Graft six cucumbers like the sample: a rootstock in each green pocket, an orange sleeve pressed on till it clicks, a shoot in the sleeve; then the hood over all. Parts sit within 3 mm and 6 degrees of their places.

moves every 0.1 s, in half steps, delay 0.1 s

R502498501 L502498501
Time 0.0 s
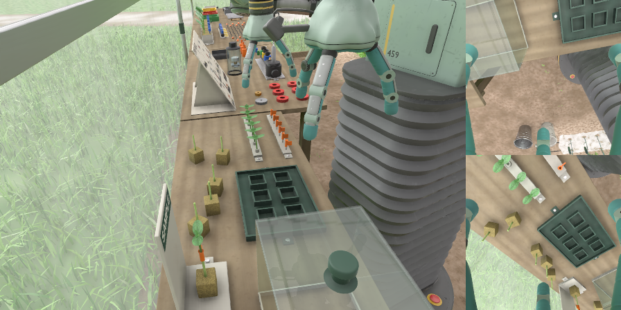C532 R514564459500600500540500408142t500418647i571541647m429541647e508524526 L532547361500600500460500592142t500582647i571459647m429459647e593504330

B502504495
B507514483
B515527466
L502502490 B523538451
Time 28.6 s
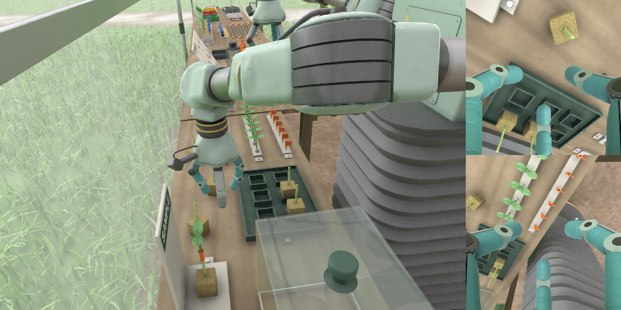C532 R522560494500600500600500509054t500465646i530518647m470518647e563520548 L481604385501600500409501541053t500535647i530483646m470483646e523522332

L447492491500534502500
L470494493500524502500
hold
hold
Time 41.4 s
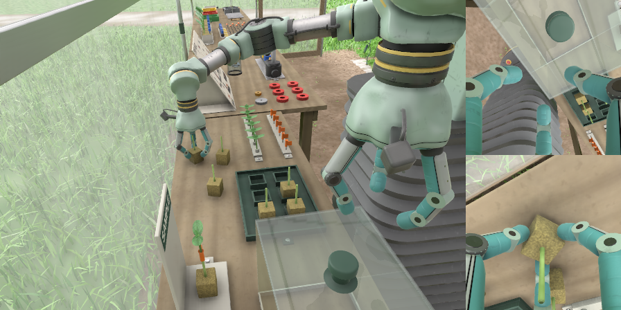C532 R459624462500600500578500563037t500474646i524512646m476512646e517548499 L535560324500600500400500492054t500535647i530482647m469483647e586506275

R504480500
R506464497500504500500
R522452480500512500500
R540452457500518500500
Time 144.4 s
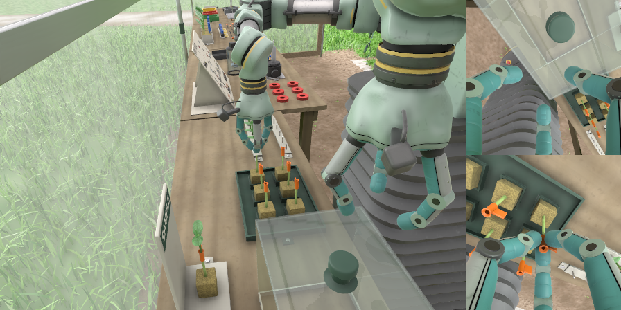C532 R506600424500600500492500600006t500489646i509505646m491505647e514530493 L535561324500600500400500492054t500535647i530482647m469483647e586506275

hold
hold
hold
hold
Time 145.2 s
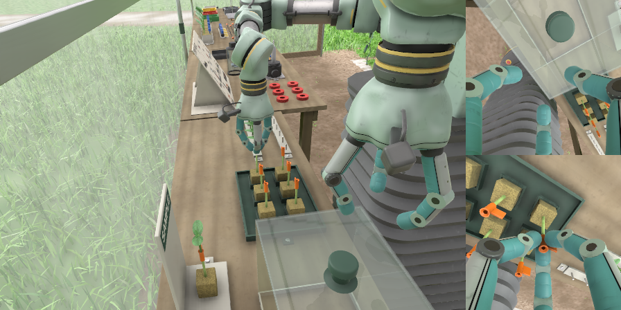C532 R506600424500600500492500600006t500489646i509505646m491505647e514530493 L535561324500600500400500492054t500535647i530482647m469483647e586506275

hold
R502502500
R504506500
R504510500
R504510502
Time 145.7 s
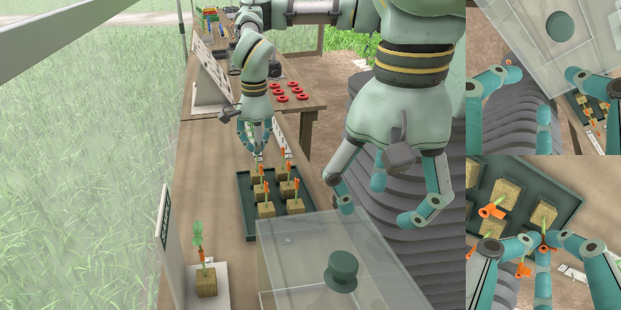C532 R506601424500600500492500600006t500489646i509505646m491505647e514531493 L535561324500600500400500492054t500535647i530482647m469483647e586506275

R502510502
R502510502
R502510502
R502508502i495498498m506497497
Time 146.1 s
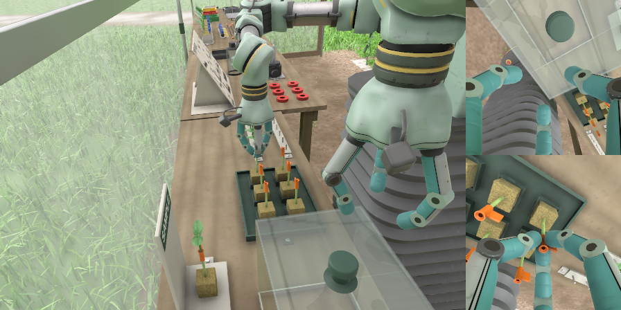C532 R506603424500600500492500600006t500489646i509505646m491505647e514532493 L535561324500600500400500492054t500535647i530482647m469483647e586506275

R502506502
R502506500
hold
hold
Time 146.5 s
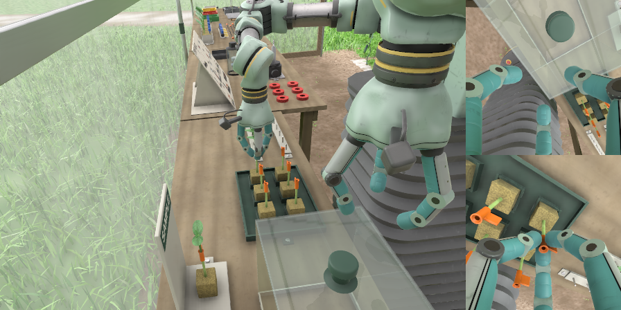C532 R506605424500600500492500600006t500489646i509505647m491505647e514533493 L535561324500600500400500492054t500535647i530482647m469483647e586506275

R502500502500502500500
hold
hold
R502496502
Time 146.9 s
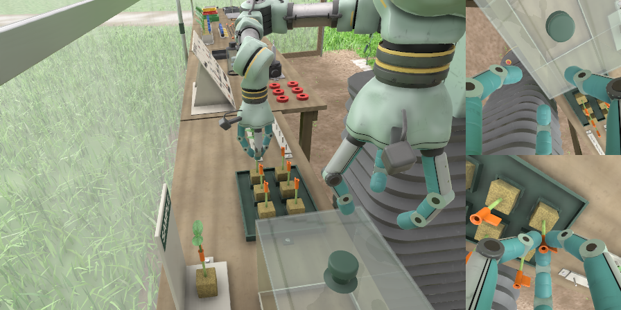C532 R506605424500600500493500600006t500489646i509505647m491505647e514533493 L535561324500600500400500492054t500535647i530482647m469483647e586506275

R502494502
R502490502
R502488502
R502488502
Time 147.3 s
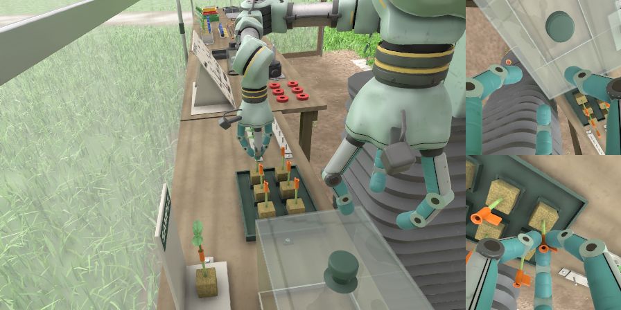C532 R506604424500600500493500600006t500489646i510506647m491505647e514533493 L535561324500600500400500492054t500535647i530482647m469483647e586506275

hold
hold
hold
R502502502500496500500
R502506502500494500500
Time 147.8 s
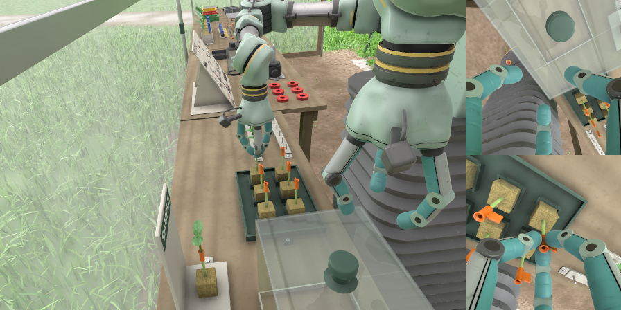C532 R506603424500600500493500600006t500489646i510506647m491505647e514532493 L535561324500600500400500492054t500535647i530482647m469483647e586506275

R502508502500494500500
hold
R502502502
hold
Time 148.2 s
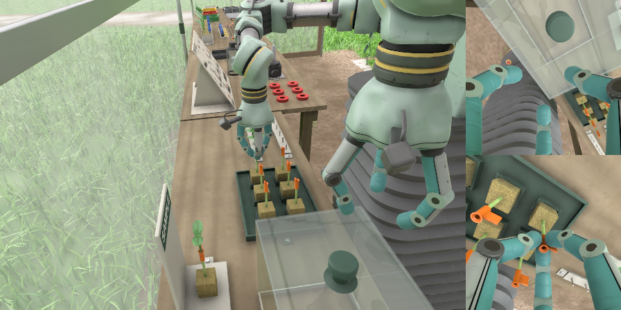C532 R506605424500600500490500599006t500489646i510506647m491505647e514533493 L535561324500600500400500492054t500535647i530482647m469483647e586506275

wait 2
Rt500502499i496498498m504498498
Rt500501499i499499499m502499499
R502498502t500499500i501500500m499500500
Rt500498500i502501500m498501500
Rt500497500i503502500m497502500
Rt500496500i504503500m496503500
Rt500488500i510506500m489507500
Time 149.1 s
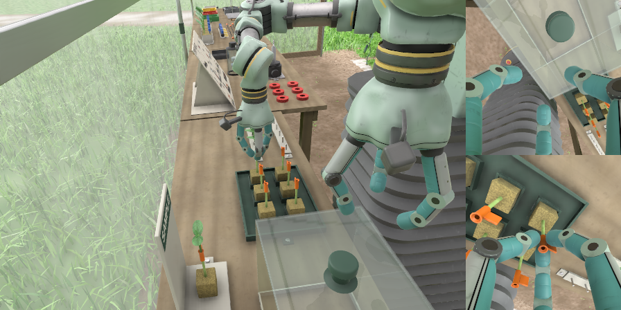C532 R506605424500600500490500599009t500487646i511506647m490505647e514533493 L535561324500600500400500492054t500535647i530482647m469483647e586506275

Rt500481500i517510500m483510499
Rt500480500i518510500m482511500
hold
hold
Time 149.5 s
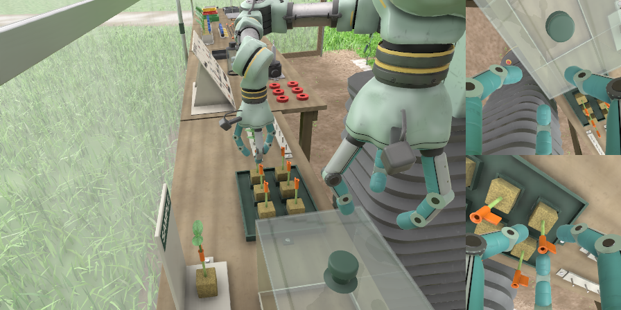C532 R506605424500600500490500599036t500473646i522513647m478512646e514533493 L535561324500600500400500492054t500535647i530482647m469483647e586506275

hold
R502496502
R502484502
R502470502500502500500
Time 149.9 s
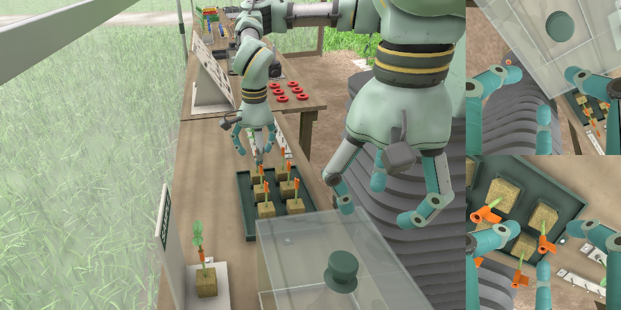C532 R506605424500600500490500599058t500463646i532518647m468518647e514533493 L535561324500600500400500492054t500535647i530482647m469483647e586506275

R503462508500516500500
R503464514500530500500
R504472524500542500500
R505480533500544500500
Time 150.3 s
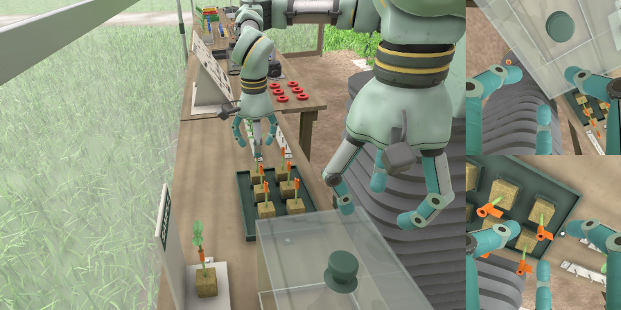C532 R506599425500600500498500600058t500463646i532518647m468518647e515530494 L535561324500600500400500492054t500535647i530482647m469483647e586506275

R505486539500544500500
R505492541500544500500
R505494539500544500500
R505496539500544500500
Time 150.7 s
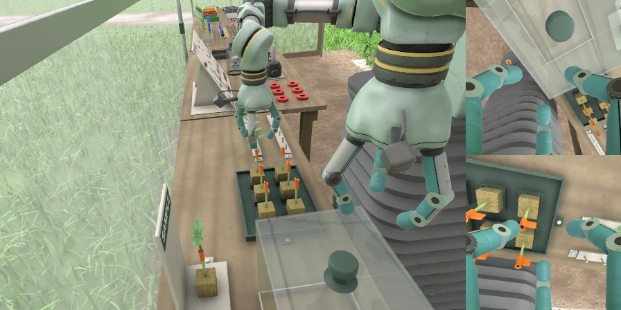C532 R506597432500600500530500595058t500463646i532518647m468518647e517530500 L535561324500600500400500492054t500535647i530482647m469483647e586506275

R505498539500542500500
R505500539500542500500
R505500541500544500500
R505498539500544500500
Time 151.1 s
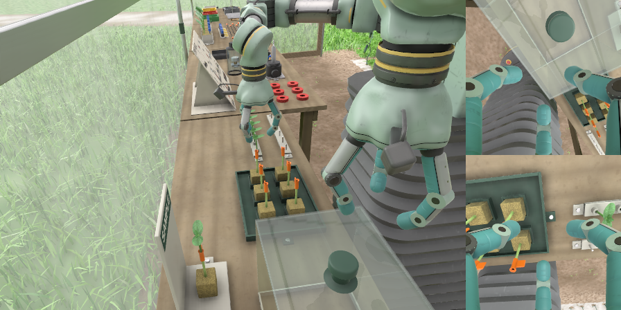C532 R507597439500600500555500584058t500463646i532518647m468518647e520532507 L535561324500600500400500492054t500535647i530482647m469483647e586506275

R505498539500544500500
R505498539500544500500
R507498539500544500500
R505498539500542500500
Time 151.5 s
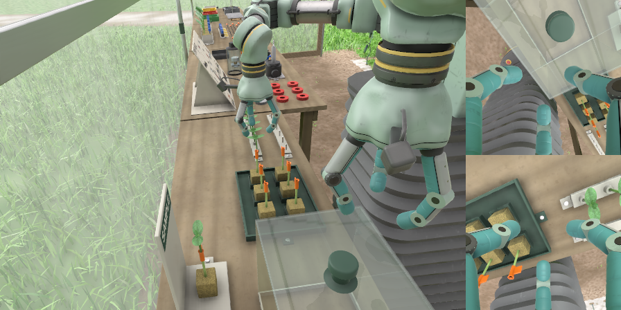C532 R507597446500600500576500565058t500463646i532518647m468518647e523533514 L535561324500600500400500492054t500535647i530482647m469483647e586506275

R505500539500542500500
R505502539500544500500
R505506539500544500500
R505508539500544500500
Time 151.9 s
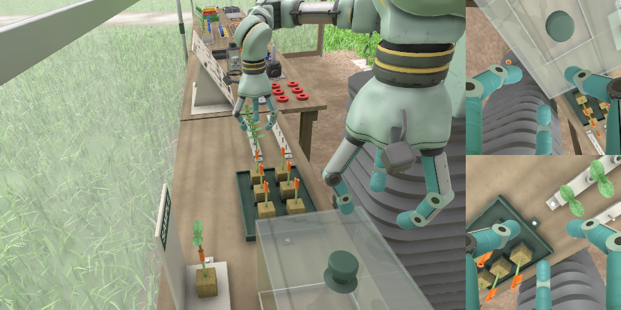C532 R508597453500600500591500541058t500463646i532518647m468518647e527535520 L535561324500600500400500492054t500535647i530482647m469483647e586506275

R505510537500542500500
R505514535500542500500
R505518531500542500500
R504522528500544500500
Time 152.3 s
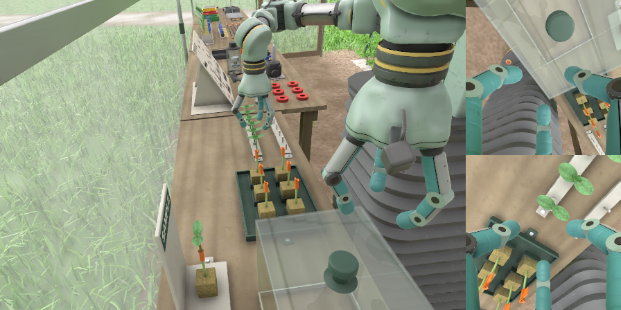C532 R508599459500600499598500518058t500463646i532518647m468518647e532538525 L535561324500600500400500492054t500535647i530482647m469483647e586506275

R504526524500544500500
R502530520500544500500
R503532516502544500500
R503532512500544500500
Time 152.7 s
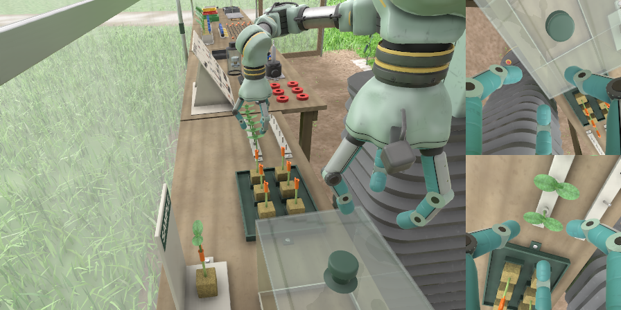C532 R509604463500600499599500490058t500463646i532518647m468518647e535542529 L535561324500600500400500492054t500535647i530482647m469483647e586506275

R501534506500544500500
R502536502500540500500
R502542500500530500500
R502548500500518502500
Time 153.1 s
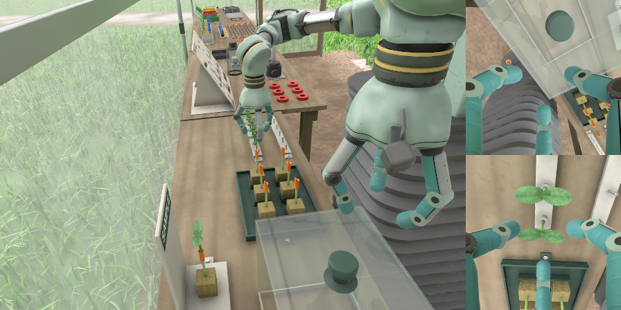C532 R509612465500600500592500460058t500463646i532518647m468518647e537548529 L535561324500600500400500492054t500535647i530482647m469483647e586506275

R502550500
R502546500
R502528502500500500500
hold
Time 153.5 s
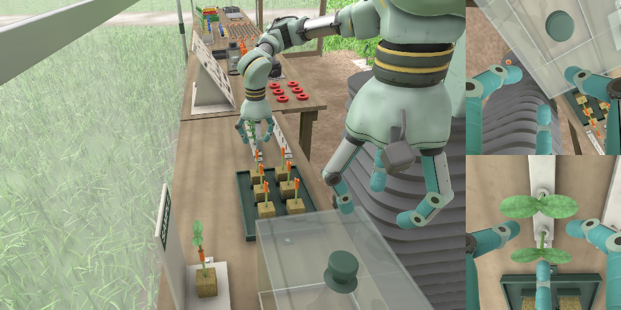C532 R509620464500600500589500455058t500463646i532518647m468518647e537554528 L535561324500600500400500492054t500535647i530482647m469483647e586506275

hold
R504498500
hold
Rt500503500i496498500m504498500
Rt500504500m505497500
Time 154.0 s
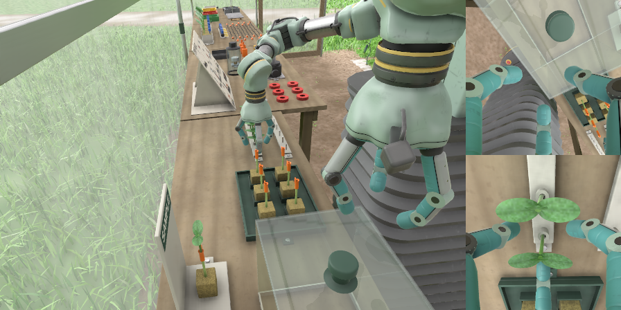C532 R509622465500600500589500455058t500463646i532518647m468518647e538554528 L535561324500600500400500492054t500535647i530482647m469483647e586506275

Ri496498500
Rt500504501i496498500m505497500
Rt500504501i496498500m505497500
Rt500504500i496498500m505497500
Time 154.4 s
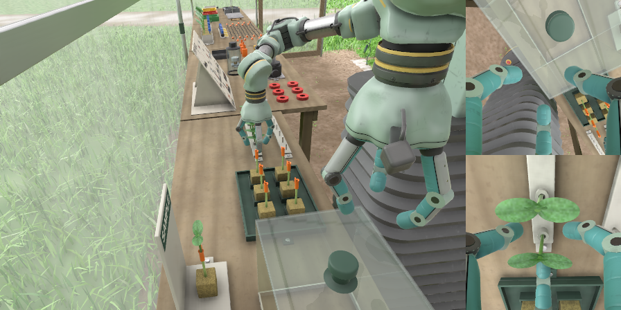C532 R509622465500600500589500455049t500467646i528516647m473516647e538554528 L535561324500600500400500492054t500535647i530482647m469483647e586506275

Rt500506500i496498500m505497500
Rt500506500i496498500m505497500
Rt500505500i496498500m505497500
Rt500505500i496497500m505497500
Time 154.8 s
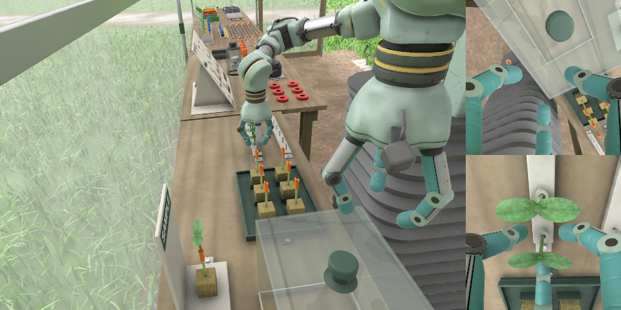C532 R509622465500600500589500455036t500473647i523514647m479512647e538554528 L535561324500600500400500492054t500535647i530482647m469483647e586506275

Rt500506500i496497500m505497500
Ri496497500m505497500
Rt500505500i496498500m505497500
Rt500506500i496498500m505497500
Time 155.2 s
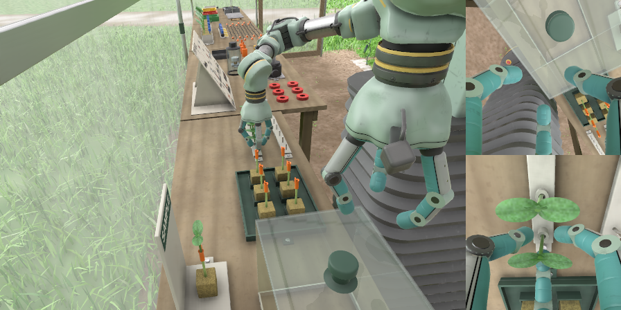C532 R509622465500600500589500455026t500479647i520511647m484509647e538554528 L535561324500600500400500492054t500535647i530482647m469483647e586506275

Ri496498500m505497500
Rt500506500i496498500m505497500
Rt500506500i496498500m505497500
Rt500506500i496497500m505497500
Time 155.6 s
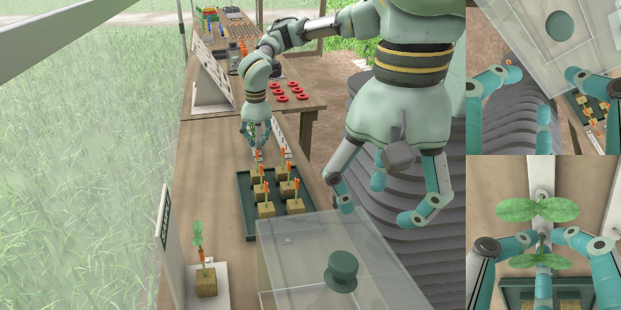C532 R509622465500600500589500455013t500486647i515508647m490506647e538554528 L535561324500600500400500492054t500535647i530482647m469483647e586506275

Rt500506500i496497500m505497499
Rt500501500i495497500m502499499
Ri495498500
Ri495498500
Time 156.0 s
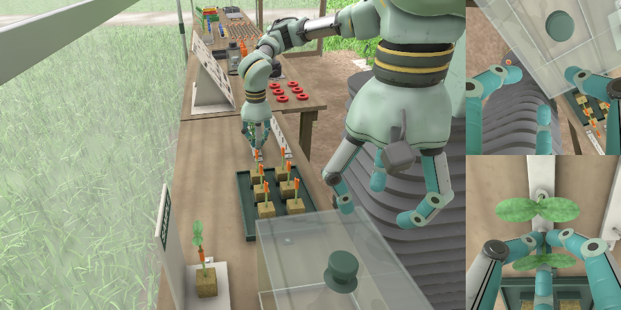C532 R509622465500600500589500455003t500491648i510506647m494505648e538554528 L535561324500600500400500492054t500535647i530482647m469483647e586506275

Rt500500499i495497499
Rt500504498i497498498m504497498
Rt500506498m506496497
Rt500506498
